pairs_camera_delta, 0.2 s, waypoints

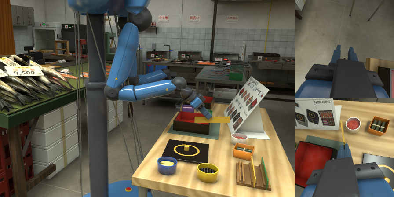R 303 87 1271, 69 69 22, 6 24 -97, 3. L 176 -76 2078, 20 50 84, 95 10 -29, 27. Base. Camera 1345, 2 -97 -25

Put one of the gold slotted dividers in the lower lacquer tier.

R: position x=-7 y=-8 z=+25 rotation rx=+0.7 ry=-9.0 rz=-2.1 grip=-3 | L: position x=+0 y=+0 z=+0 | base forward=+0 left=+0 turn_left=+0.0
